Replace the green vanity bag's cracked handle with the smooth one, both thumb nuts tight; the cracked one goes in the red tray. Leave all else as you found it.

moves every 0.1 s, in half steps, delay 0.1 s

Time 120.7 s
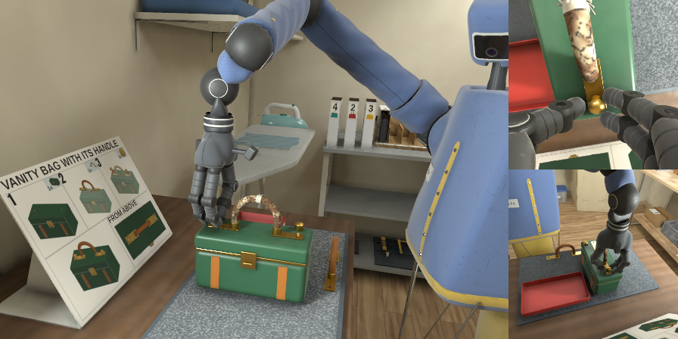C516 R483583459500600500447500415018t500479676i515520678m485519677e532467555

R506498494501584499500e480530506
R504498496500562500500i500494500e486522506
R501498499500530500500t500504500i500501500m500496500
R501498499t500503499i500498499m500499500
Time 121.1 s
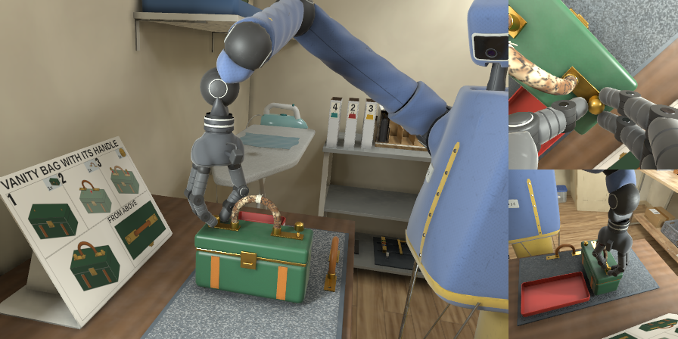C516 R484583459500600500411500455011t500482677i515516678m485516677e528473557

Rt500507497i500495498m500496499
R501498499500486500500i500493497m500497498
R501498499500456500500
R500498500501428501500t500507498i500493498m500497499e514476489
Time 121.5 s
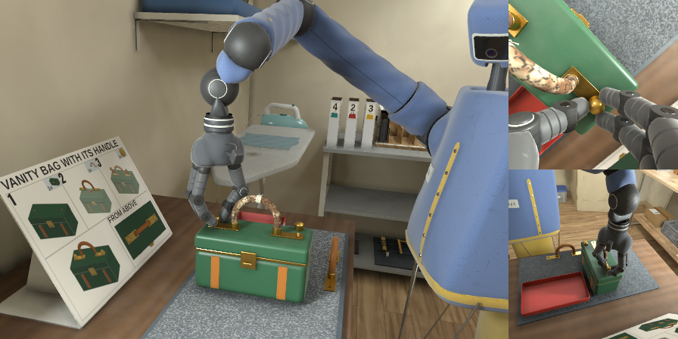C516 R484584459500600500415500448008t500484676i515516678m485513677e528473557

R500498500501412501500t500508497i500492498m500496499
R499496499499404501500t500510496i500491497m500495498e523468486
R497498500499402501500m500494498
R500498500500404500500t500510496i500491497m500494498
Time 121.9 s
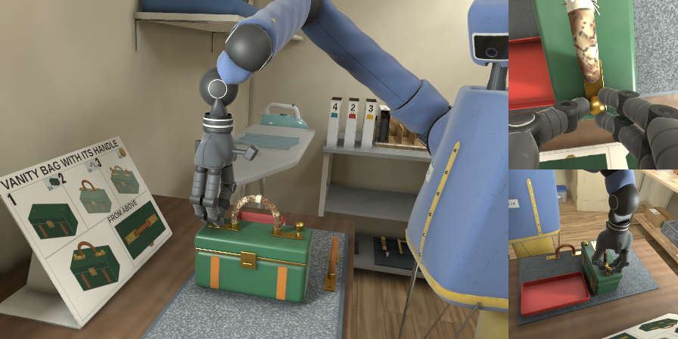C516 R483584459500600500467500406007t500485676i515515678m485513677e532467555

R499496499500414500500e523472480
R500498497500432500500t500506498i500494498m500496499
R501496499500464503500t500501500i500499500m500499500
R501498499t500499500i500501500m500501500
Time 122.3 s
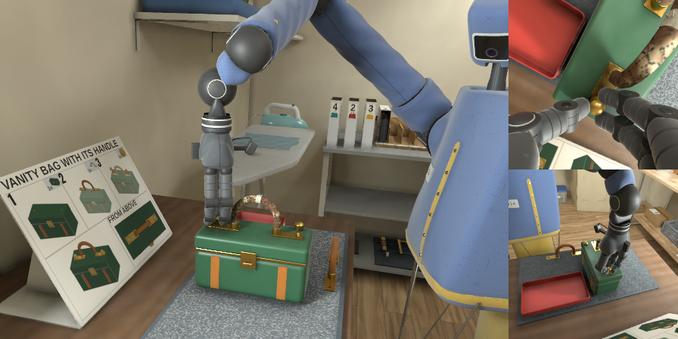C516 R483584459500600500524500403007t500485676i515515678m485513677e537460551

Rt500498500i500502500m500503500
R501498499500512500500t500497499i500503499m500504499
R504498499500540500500t500497500i500503500m500504500
R504498499500566500500t500498500i500503500e479526513
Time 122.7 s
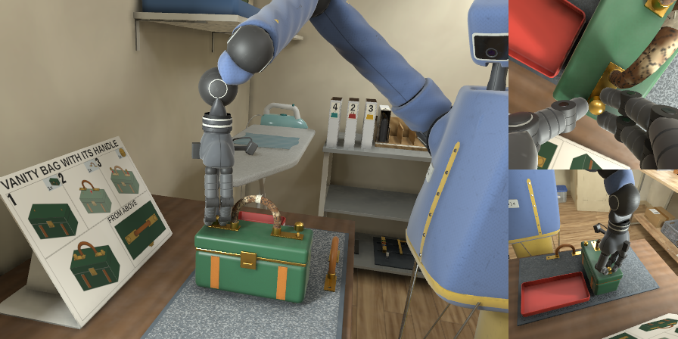C516 R483583459500600500518500402012t500482676i515518678m485516677e537460551

R504498499501584499500
R504498499500594497500t500499500e473536513
R506498497500596500500t500498500m500502501
R506498497500596500500t500503500i500496500m500498501e475534511
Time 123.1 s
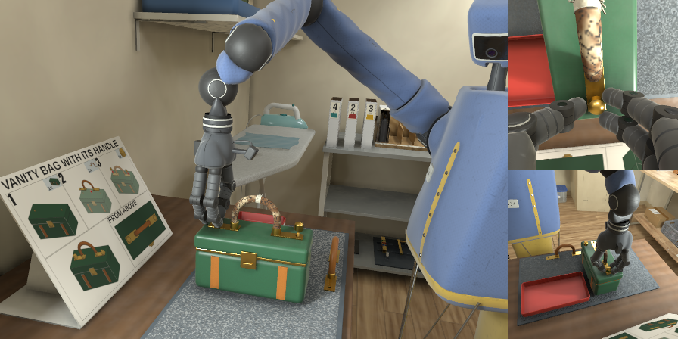C516 R483584459500600500453500412016t500480676i515520678m485518677e533466555

R504498496501588499500t500504501i500495500m500497501
R503498497501572499500i500495500m500496500
R503500497500542500500t500499500i500499500m500500499
Rt500503498i500497499m500498499
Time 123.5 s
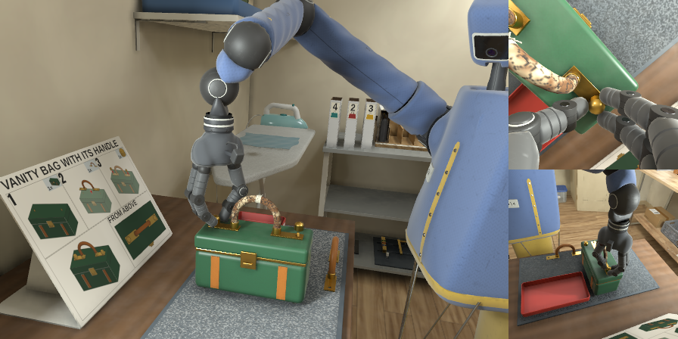C516 R484583459500600500411500454011t500483677i515516678m485516678e528473557

R501498499500502500500t500508496i500494497m500495498
Ri500493497m500494498
R501498499501498501500t500506498i500495498m500497499
R501496499501494501500t500506498i500494498m500497499
R501494499500492500500
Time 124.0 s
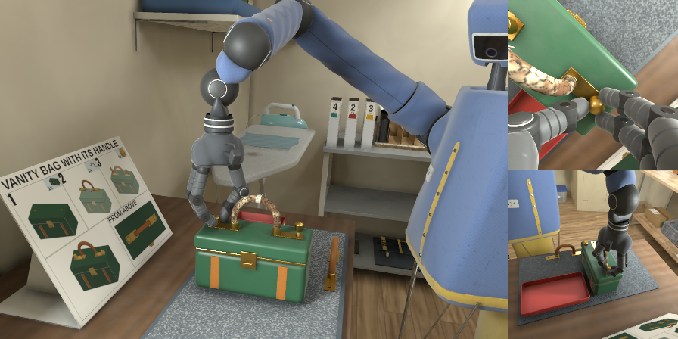C516 R484584459500600500410500456008t500484676i515516678m485513677e527474557

R501494499500492500500
R501494499500492500500t500507497m500497499
R501494499500488500500t500508497i500492497m500496499
R501494499500464500500t500509497i500491497m500495499e510486493
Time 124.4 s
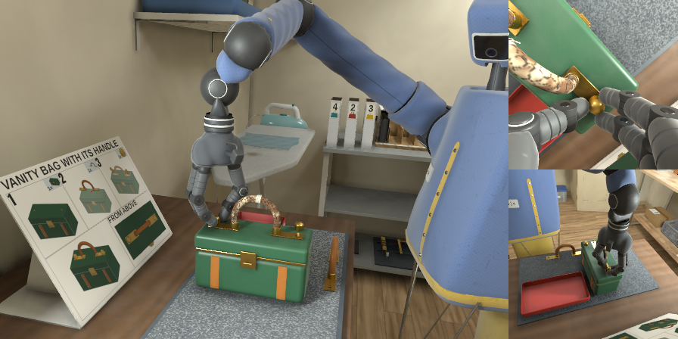C516 R484583459500600500413500450008t500484676i515516678m485513677e528473557

R501496499500436500500t500510496m500495498
R500496500499418501500i500491497m500495498e518472487
R500496500499406501500t500510496i500490496m500494498
R500494500500400500500
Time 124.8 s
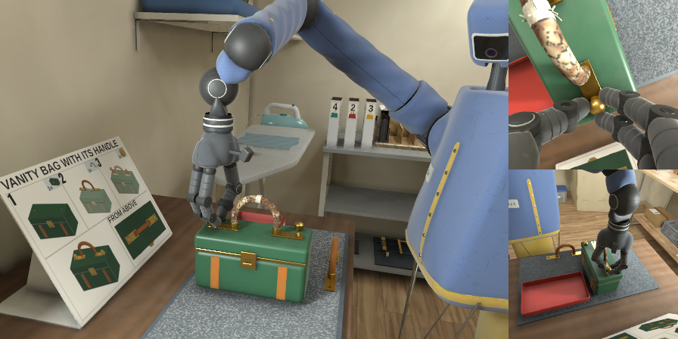C516 R483583459500600500442500418007t500485676i515516678m485512677e531468555

R499496499500404500500e524470479
R499494499499420501500
R501494499500440503500
R501492499500466500500
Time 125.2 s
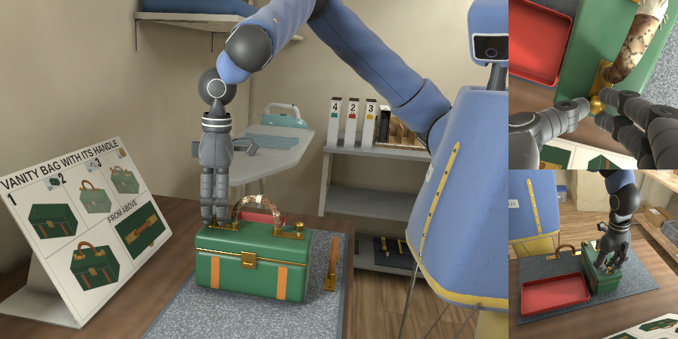C516 R483583459500600500509500400007t500485676i515516678m485512677e536462552

R501492499500488500500
R501494499500496500500t500508497i500491497m500495498
R501494499500498500500t500506498i500493498m500497499
hold
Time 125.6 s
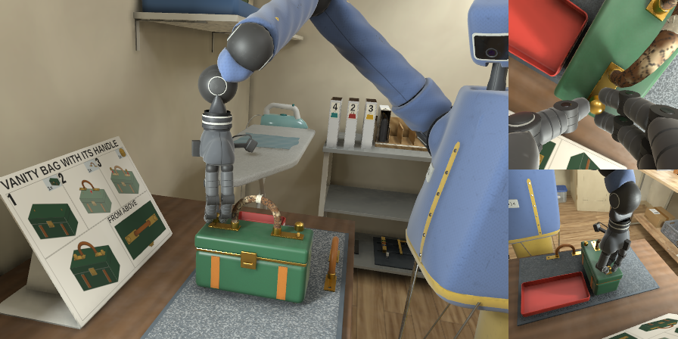C516 R483582459500600500525500403007t500485676i515515678m485512677e538460551

R501496499
hold
hold
R506492508500528500500
R508488520500556500500e490510530
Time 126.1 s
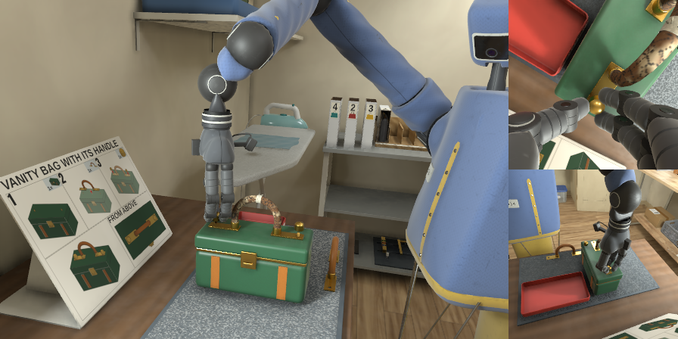C516 R483582459500600500526500403007t500484676i515515678m485513677e538460551

R508492528500564500500t500508497m500496498e489514537
R510498533500560500500t500509497i500492497m500495498e486518540
R510508530501536499500t500510496i500491497m500494498
R507514524i500490497
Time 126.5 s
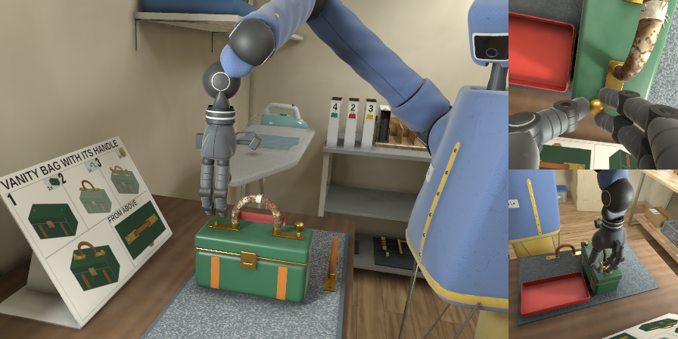C516 R484581465500600500481500402007t500485676i515515678m485512677e536462560

R504518513t500508497i500491497m500495498
R503516503500500500500t500505498i500495498m500497499
R501510499t500502499i500498499m500499499
Rt500499500i500501500m500501500
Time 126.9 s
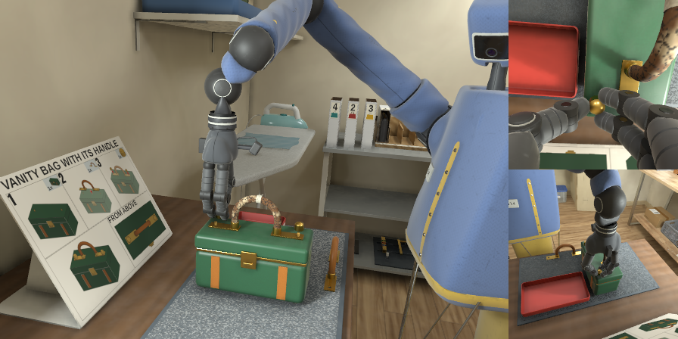C516 R485584469500600500476500403007t500485676i515515678m485512677e534464563

Rt500498500i500503500m500502500
R501498499t500497500i500504500m500504500
Rt500497499i500505500m500505500
Rt500494500i500508501m500508501
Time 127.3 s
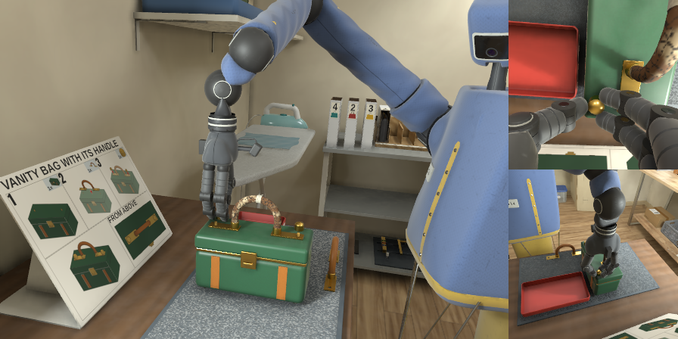C516 R485585469500600500476500403012t500482677i515517677m485515677e534465563

Ri500507501
Ri500506501
Rt500499500i500505500
hold
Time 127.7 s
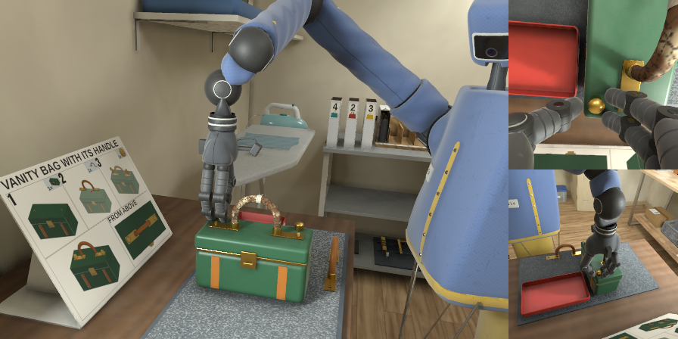C516 R485585469500600500476500403024t500476677i515523678m485522678e534464563

Ri500502500
Ri500498500
R503496497i500497500
Ri500497500m500501500
R501498499i500498500
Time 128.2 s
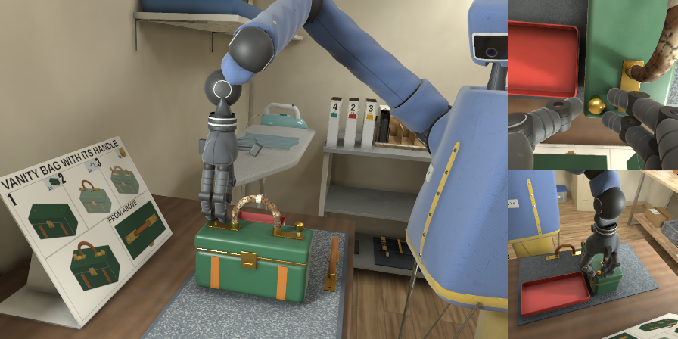C516 R485585469500600500476500403025t500476676i515525678m485522678e534464563

hold
hold
hold
R503472497t500496500i500504500m500504500
R503442497
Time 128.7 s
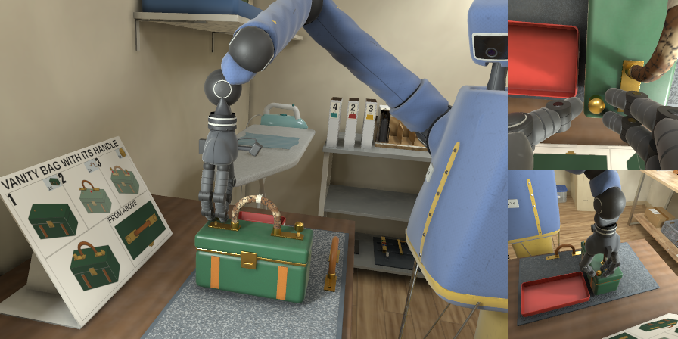C516 R485584469500600500476500403024t500476676i515523678m485523678e534464563

R503416497i500503500e534460492
R507406493e540452486
R528416475e534460480
R552438456e525472475
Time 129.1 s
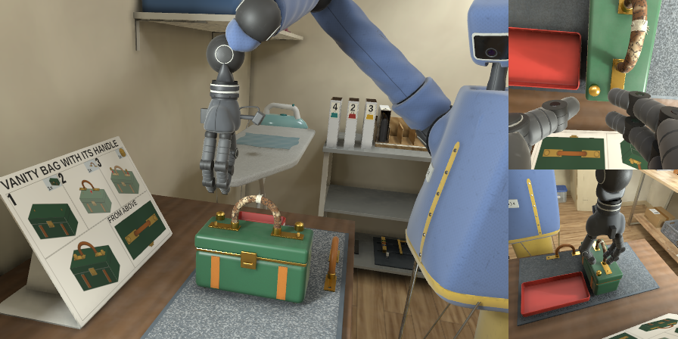C516 R486565468500600499476499403032t500472677i515526678m485526678e542456563

R564470445e514486472
R565494444e503496472
R557508452
R545512463
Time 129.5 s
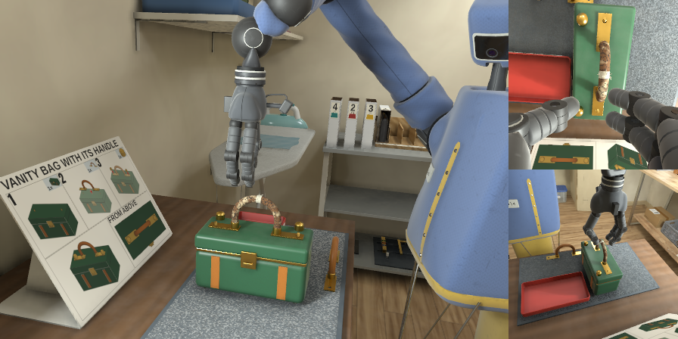C516 R500560457500600500476500403032t500472677i515526678m485526678e546451557

R527508479
hold
hold
hold
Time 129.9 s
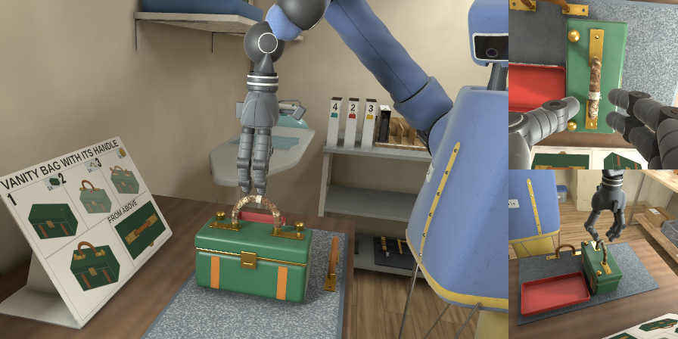C516 R504562453500600500476500403032t500472677i515526678m485526678e545452555

R503514497t500505500i500495500m500495500
R504530499
R504534499t500505500m500495500
R503526497i500499500m500499500
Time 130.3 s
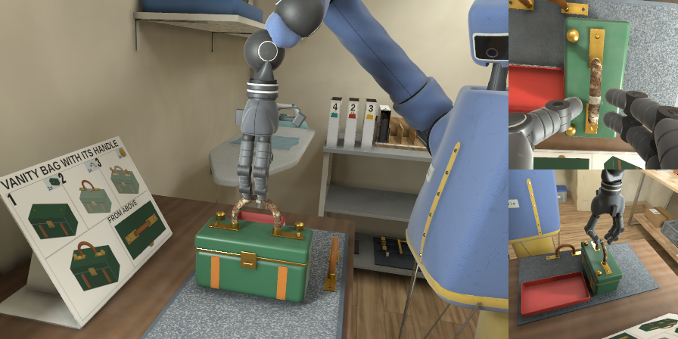C516 R505567454500600500476500403024t500476676i515522678m485523678e543454555

R503514497t500505498i500496499m500496499
Rt500502500i500498500m500498500
Rt500499500i500499500m500499500
Rt500501501i500498500m500497500
Rt500503500i500496500m500496500
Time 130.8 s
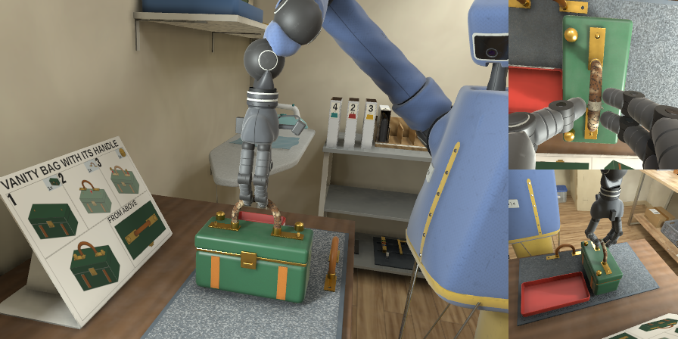C516 R505570453500600500476500403018t500480676i515520678m485520678e541456556

Rt500504500
Rt500504500i500496500m500496500
Rt500499500i500496500m500501500
Rt500503499i500498499m500497499
Rt500508497i500495498m500494498
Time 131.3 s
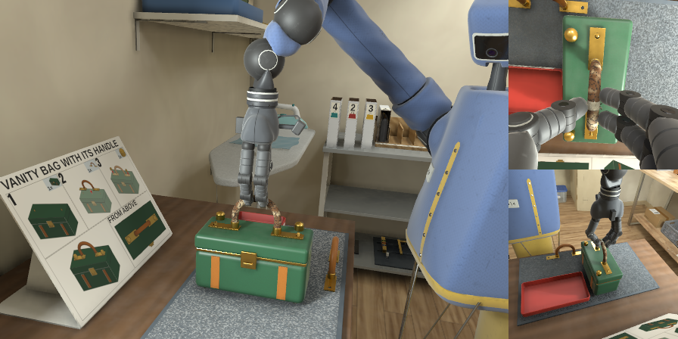C516 R505569453500600500476500403013t500481677i515516678m485517678e541456556

Rt500512495i500493497m500492497
hold
Ri500492497m500491497
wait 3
R501496499
R501494499
